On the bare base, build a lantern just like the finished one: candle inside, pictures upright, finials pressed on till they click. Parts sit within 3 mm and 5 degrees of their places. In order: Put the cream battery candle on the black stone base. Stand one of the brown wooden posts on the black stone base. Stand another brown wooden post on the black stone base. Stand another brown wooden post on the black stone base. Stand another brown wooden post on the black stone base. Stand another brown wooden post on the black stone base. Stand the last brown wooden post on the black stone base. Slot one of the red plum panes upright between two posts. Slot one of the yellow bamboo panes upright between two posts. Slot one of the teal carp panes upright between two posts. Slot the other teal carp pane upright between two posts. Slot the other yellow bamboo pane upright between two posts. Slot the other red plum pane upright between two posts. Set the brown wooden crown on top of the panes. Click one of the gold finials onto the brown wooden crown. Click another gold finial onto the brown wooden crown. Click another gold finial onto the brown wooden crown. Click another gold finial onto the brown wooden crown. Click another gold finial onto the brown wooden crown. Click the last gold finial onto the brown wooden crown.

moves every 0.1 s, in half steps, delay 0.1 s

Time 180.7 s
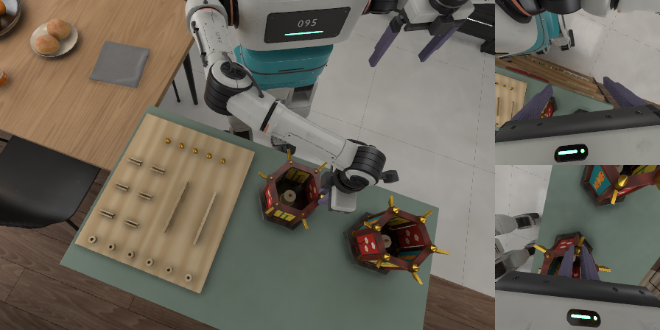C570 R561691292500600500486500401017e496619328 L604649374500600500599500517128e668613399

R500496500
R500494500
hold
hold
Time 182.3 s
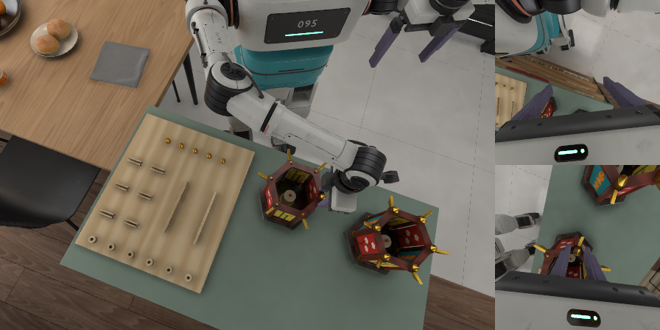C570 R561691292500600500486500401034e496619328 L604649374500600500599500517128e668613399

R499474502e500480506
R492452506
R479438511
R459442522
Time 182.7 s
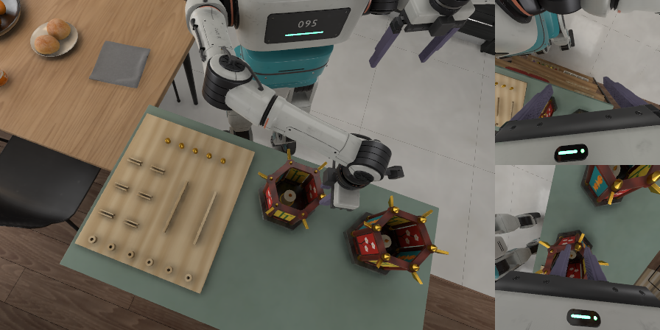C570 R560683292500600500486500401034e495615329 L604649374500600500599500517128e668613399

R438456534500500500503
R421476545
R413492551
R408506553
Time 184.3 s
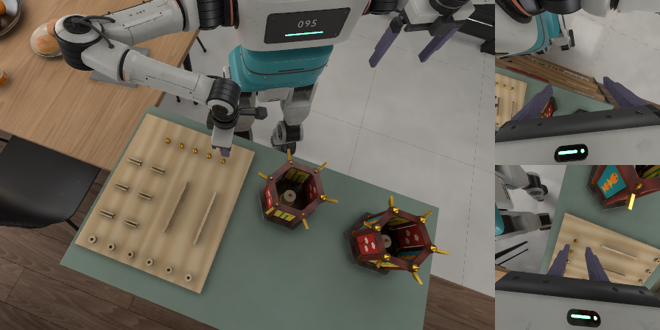C570 R494697330500600499486499401040e422619352 L604649374500600500599500517128e668613399

R486600507e498538490
R495590503e509530484
R500572500500500500503
R500548500
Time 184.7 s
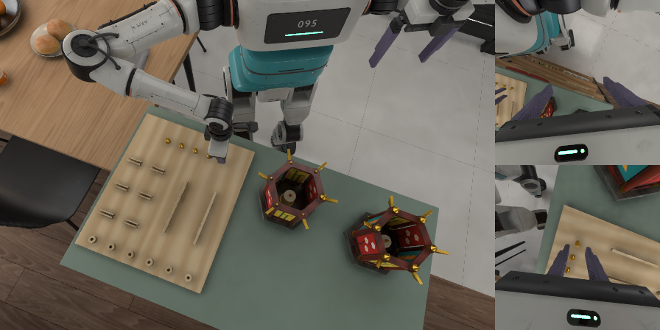C570 R490720332500600500486500401040e421627350 L604649374500600500599500517128e668613399

R500526500
R500510500
hold
R500500500
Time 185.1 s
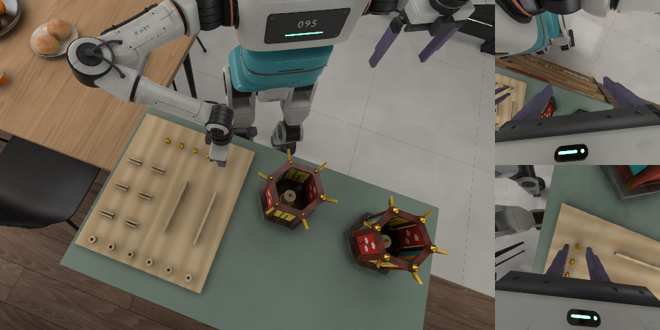C570 R490726332500600500486500401043e422630349 L604649374500600500599500517128e668613399

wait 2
R500508500
R500516500500500500490
R500526500
R501534498500500500487
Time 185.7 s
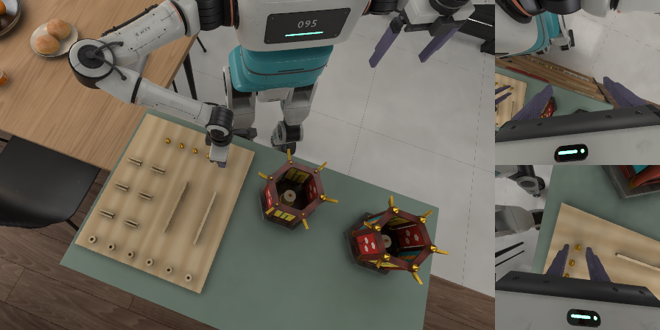C570 R490728332500600500486500401043e423631348 L604649374500600500599500517128e668613399

R500530500
R498518499
R500508500
hold
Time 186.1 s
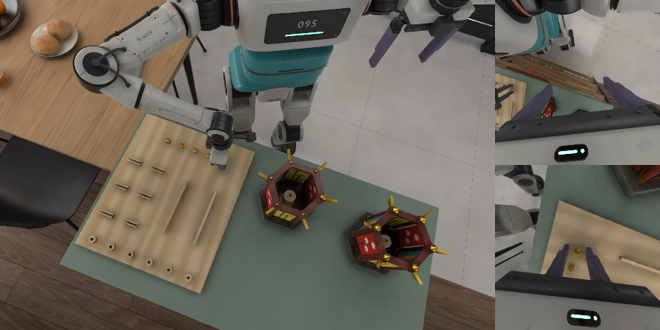C570 R490734332500600500486500401035e424633347 L604649374500600500599500517128e668613399

hold
R500500500500500500470
hold
hold
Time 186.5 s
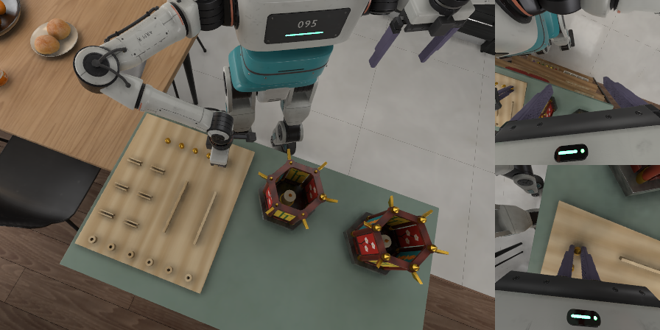C570 R490734332500600500486500401017e424634347 L604649374500600500599500517128e668613399

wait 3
R500488500
R500472500500502500500
R500448500500508500500
R500426500500514500500
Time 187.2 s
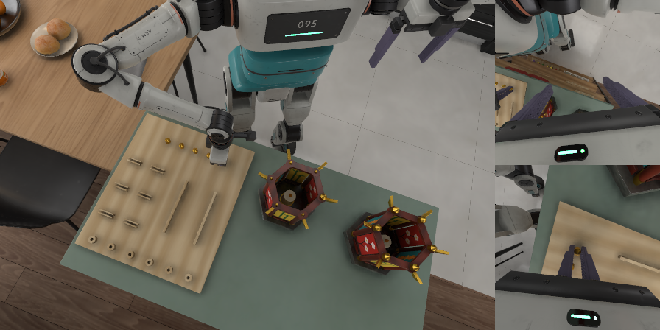C570 R490731332500600500486500401017e423632348 L604649374500600500599500517128e668613399

R500410500500518500500
R501402498502520501500
R508400494502520501500
R515400486502520501500
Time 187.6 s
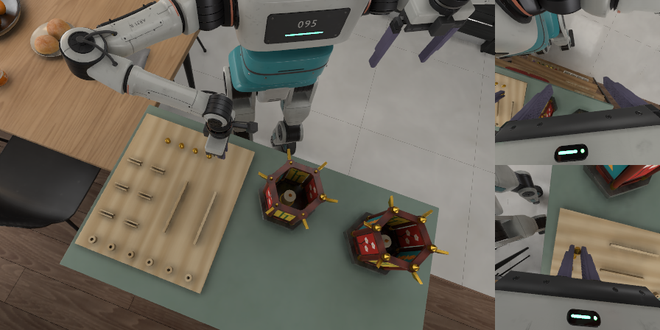C570 R490712332500600499473500404017e420627352 L604649374500600500599500517128e668613399

R528406474502520501500e524454484
R540414463502520501500e541448472
R551428451500522500500e552452465
R560444444500522500500
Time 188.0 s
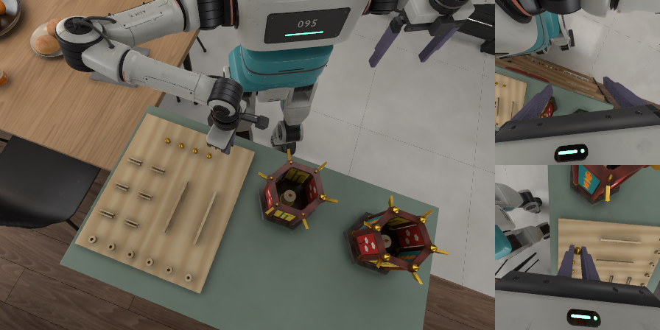C570 R496691327500600500458500409017e425617350 L604649374500600500599500517128e668613399

R567460436500520500500
R572472433498520499500
R575480430498520499500
R575486430498520499500
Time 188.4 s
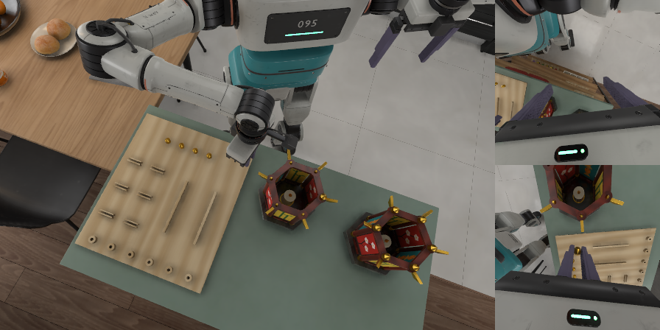C570 R510681313500600501444500417017e441610340 L604649374500600500599500517128e668613399

R573490429497520500500
R575490427497520500500
R575492427498520499500e596500475
R573498429498520499500
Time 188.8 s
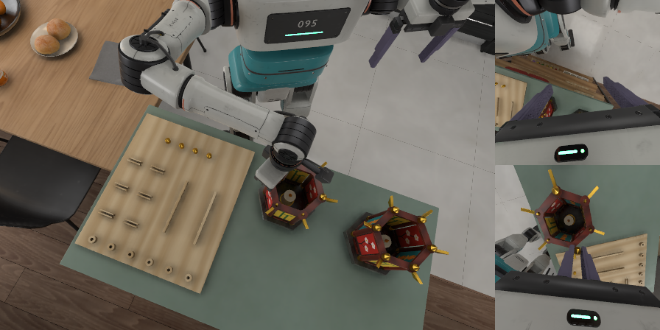C570 R525678300499600501433500425017e461609332 L604649374500600500599500517128e667613399

R572508430496520499500
R565520435496518499500
R545532452497516500500
R525540471497512500500
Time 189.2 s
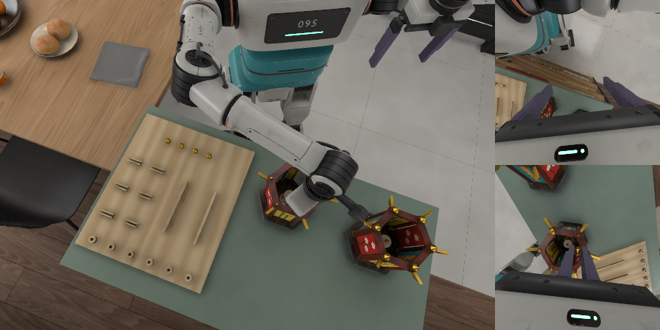C570 R543679283500600501422501438017e483613328 L604649374500600500599500517128e667613399

R509536487497506500500
R501526496
hold
R498504499
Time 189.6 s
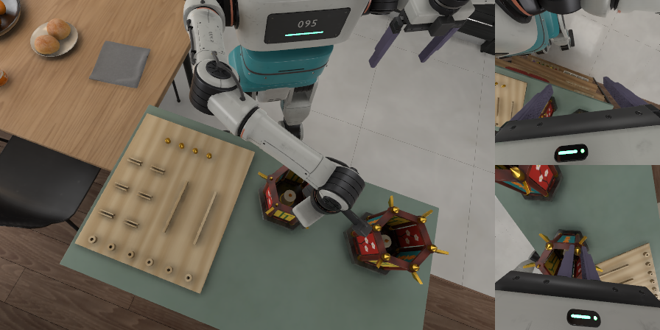C570 R547686280500600500418500442017e489617327 L604649374500600500599500517128e668613399

hold
hold
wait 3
R502506501
R502512501
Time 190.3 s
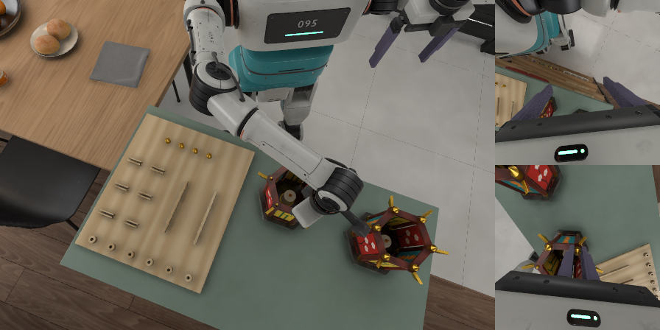C570 R547687279500600500418500442017e489618327 L604649374500600500599500517128e668613399

R502514501
R500514500
R498516499
R500520500
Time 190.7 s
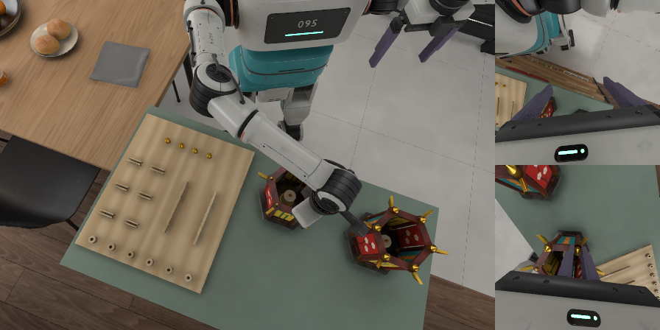C570 R547689280500600500418500442017e489619327 L604649374500600500599500517128e668613399

R500522500
R499528502
R499528502
R499528502
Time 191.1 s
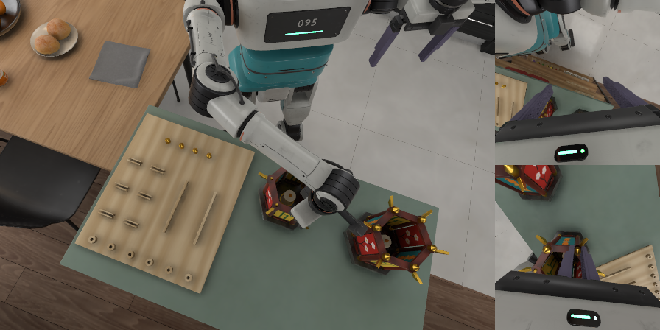C570 R547690280500600499418500442017e488619327 L604649375500600500599500517128e668613399

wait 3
R499520502
R499512502
R500502500
R500496500
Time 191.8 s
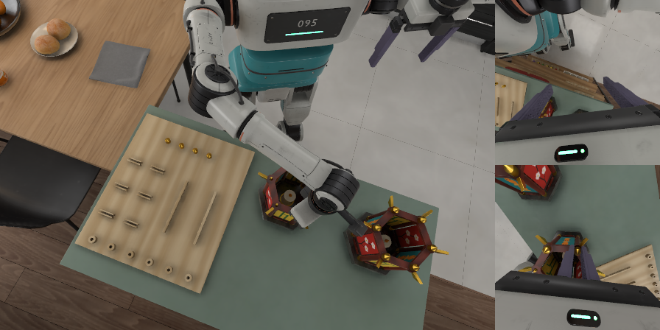C570 R547690279500600499418500442017e488619327 L604649374500600500599500517128e668613399

R500494503
hold
hold
R500498500
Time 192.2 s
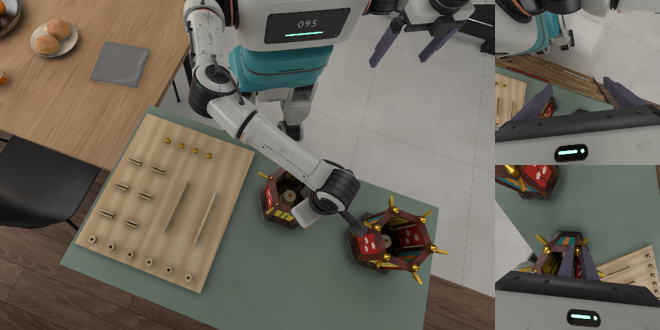C570 R547690280500600500418500442017e488619327 L604649374500600500599500517128e668613399

hold
hold
hold
R500502500
R500504500500502500517
